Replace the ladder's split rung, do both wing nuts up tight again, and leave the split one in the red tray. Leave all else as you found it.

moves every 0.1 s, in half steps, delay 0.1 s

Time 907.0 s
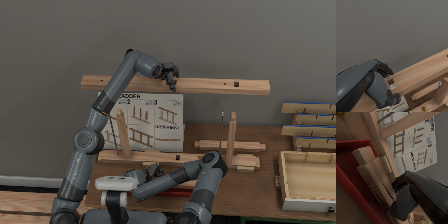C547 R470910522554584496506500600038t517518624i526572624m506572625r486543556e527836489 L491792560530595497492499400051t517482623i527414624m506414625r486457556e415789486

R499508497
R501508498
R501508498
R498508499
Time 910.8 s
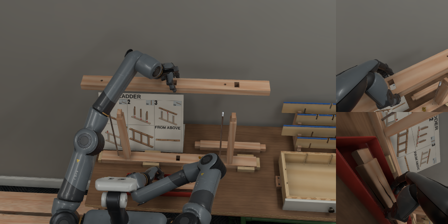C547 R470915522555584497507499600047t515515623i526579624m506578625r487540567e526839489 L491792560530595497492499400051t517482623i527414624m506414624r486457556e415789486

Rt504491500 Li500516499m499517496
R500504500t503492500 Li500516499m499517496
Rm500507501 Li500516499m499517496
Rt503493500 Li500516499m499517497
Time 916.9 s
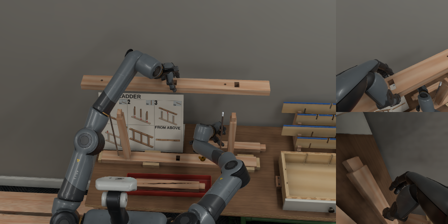C547 R546907580555583495508501600049t517514624i526579625m506579624r487540567e547834477 L491792560530595497492499400051t517482623i527414625m506414624r486457556e415790486

Li500516499m499517496
Li500516499m499517496
Li500516499m499517496
Rt500496500i500504500m500504500 Li500516499m499517496
Rt500495500i501506500m500506500 Li500516499m499517496
Rt500495500 Li500516499m499517497
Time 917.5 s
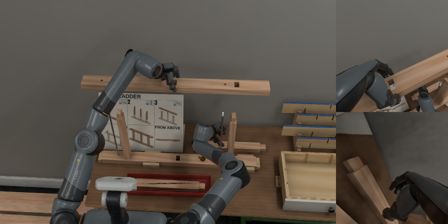C547 R546907580555583495508500600052t517512624i527581625m506581624r487540567e547834477 L491792560530595497492499400051t517482623i527414625m506414624r486457556e415790486

Li500516499m499517497
R500500500 Li500516499m499517496
R503502499 Li500516499m499517496
R503506499500502500500 Li500516499m499517496
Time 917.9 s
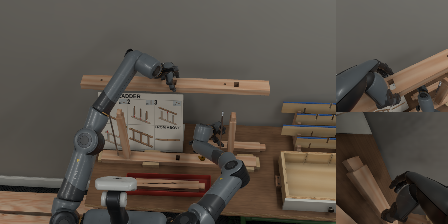C547 R546907580555583495508500600060t517509624i527585625m506585624r487540567e547834477 L491792560530595497492499400051t517482623i527414625m506414624r486457556e415790486

R507510499 Li500516499m499517496
R507514499501502498500 Li500516499m499517496
R508516497501502498500 Li500516499m499517497
R505520498500502500500 Li500516499m499517497
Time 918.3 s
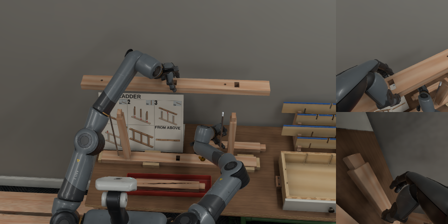C547 R547910580556583494510500600060t517509624i527585625m506585624r487540567e547836478 L491792560530595497492499400051t517482623i527414625m506414624r486457556e415790486

R503524499 Li500516499m499517497
R501528498 Li500516499m499517496
R499526497 Li500516499m499517496
R499522497 Li500516499m499517496
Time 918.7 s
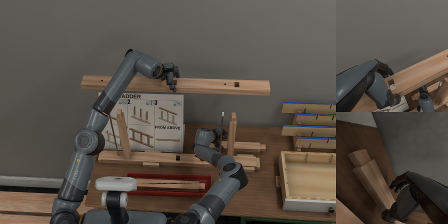C547 R548915579555583494510501599060t517509624i527585625m506585624r487540567e546839478 L491792560530595497492499400051t517482623i527414625m506414625r486457556e415790486

R498516499 Li500516499m499517496
R498510499 Li500516499m499517496
Li500516499m499517496
Li500516499m499517497
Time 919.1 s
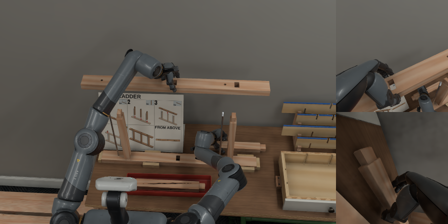C547 R548919579555583494510500599060t517509624i527585625m506585624r487540567e545841479 L491792560530595497492499400051t517482623i527414625m506414624r486457556e415790486

Li500516499m499517497
Li500516499m499517497
Rt500504500i500497500m500496501 Li500516499m499517496
Rt500510500i499491500m500491501 Li500516499m499517496
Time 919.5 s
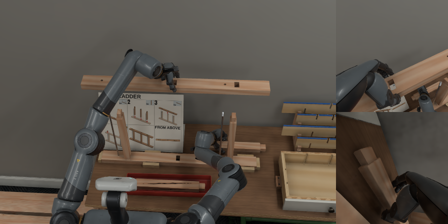C547 R548919579555583494510500599060t517509624i527585625m506585624r487540567e545842479 L491792560530595497492499400051t517482623i527414625m506414625r486457556e415790486

Rt500512500i499489500m500488500 Li500516499m499517496
Rt500511500i499488500m500488500 Li500516499m499517496
Rt500498500i499494500m500494500 Li500516499m499517496
Rt500501499i500499499m500498499 Li500516499m499517496
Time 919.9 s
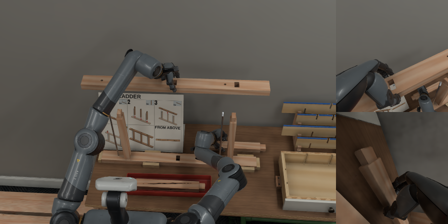C547 R548919579555583494510500599041t516517624i526574625m506574626r487540567e545842479 L491792560530595497492499400051t517482623i527414625m506414624r486457556e415790486

Rt502516497i500494499m500494497r500500498 Li500516499m499517497
Rt503530493i499490498m500489496r500500497 Li500516499m499517497
Rt503534490i499486497m500485495 Li500516499m499517497
R500498500t503532491r500500497 Li500516499m499517496
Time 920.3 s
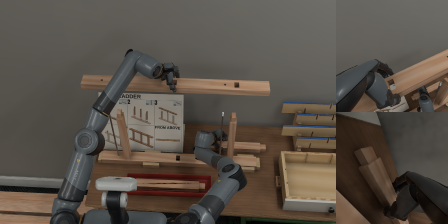C547 R548919579555583494510500599038t517519623i526574625m506574625r487541565e545842479 L491792560530595497492499400051t517482623i527414625m506414625r486457556e415790486

Rt503533490i499483496m500482494r500500497 Li500516499m499517496
Rr500500497 Li500516499m499517496
Rr500500497 Li500516499m498517496
Li500516499m498517496
R500490500t503532490m500483494r500501497 Li500516499m498517496
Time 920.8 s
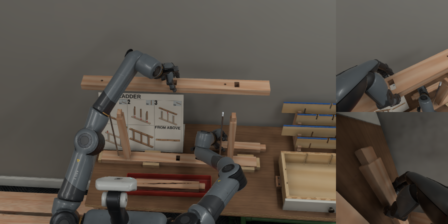C547 R548919579555583494510500599038t517519624i526573625m506573625r487541561e545842479 L491792560530595497492499400051t517482623i527414625m506414624r486457556e415790486

R498480499 Li500516499m498517497
R498464499t503531491i499484496m500483495r500501498 Li500516499m498517497
R493446501501500503500e508468497 Li500516499m498517496
R488426504501498507500e512456492 Li500516499m498517496
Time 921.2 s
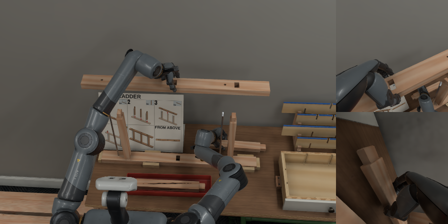C547 R548915579555583494510500599038t517519624i526574625m506574625r487542558e546840478 L491792560530595497492499400051t517482623i527414625m506414625r486457556e415790486

R481412505502496512500t503529492i499485497m500484495r500501499e510454491 Li500516499m498517496
R475404507500496515500t502528492 Li500516499m498517496
R472402510501494518500i499486497m500485495 Li500516499m498517496
R467410506502496520500t502527493 Li500516499m498517496
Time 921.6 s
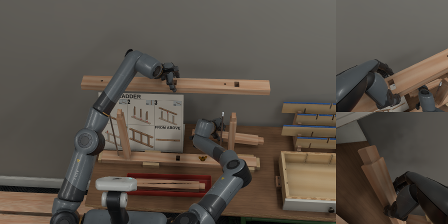C547 R544898581548588496508500600038t517519624i526574625m506574625r486543557e548830476 L491792560530595497492499400051t517482623i527414625m506414624r486457556e415790486

R460426498501498524500 Li500516499m498517496
R452446491501502529500t503526493 Li500516499m498517497
R445462486504504532500e510478487 Li500516499m498517497
R442468483503504534500e513486484 Li500516499m498517496
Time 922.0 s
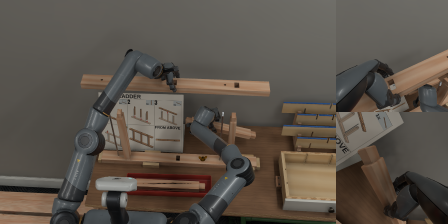C547 R535883581531595498506500600038t516519624i526573625m506574625r486543556e551824473 L491792560530595497492499400051t517482623i527414625m506414624r486457556e415790486

R443470481503504536500t502527493e512490486 Li500516499m498517496
R443474481503504536500 Li500516499m498517496
R440470482504504536500 Li500516499m498517496
R443462485504504536500 Li500516499m498517496
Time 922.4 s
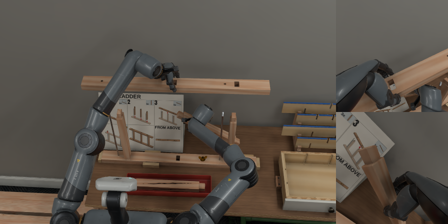C547 R521877578505600500509500600038t516519624i526573625m506574625r486543556e554821470 L491792560530595497492499400051t517482623i527414625m506414624r486457556e415790486

R448452489503504536500 Li500516499m498517496
R452436495503504536500 Li500516499m498517496
R455428499504502536500 Li500516499m498517497
R461434495505502535500 Li500516499m498517497
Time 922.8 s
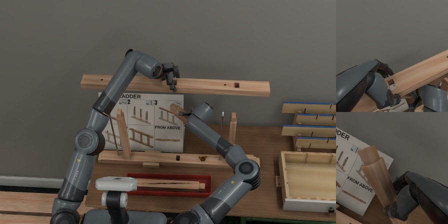C547 R509867575478597502512500599038t516519624i526573625m506574625r486543556e556820467 L491792560530595497492499400051t517482623i527414625m506414624r486457556e415790486

R469450485505502535500e516494478 Li500516499m498517496
R476474475504500536500e520496472 Li500516499m498517496
R481494468504496536500 Li500516499m498517496
R482502464504496536500 Li500516499m498517496
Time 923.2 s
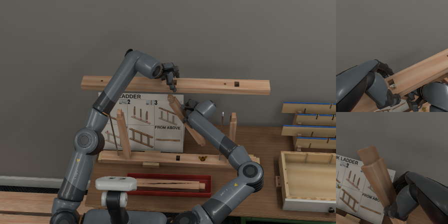C547 R501856573453588506513500599038t516519623i526573625m506574625r486543556e559819463 L491792560530595497492499400051t517482623i527414625m506414624r486457556e415790486

R482502464504496536500 Li500516499m498517496
R483506463503496536500 Lt504469492i500516499m498517496
R483506463503496534500 Li501516499m498517496
R483506467504498532500 Li501516498m498517496
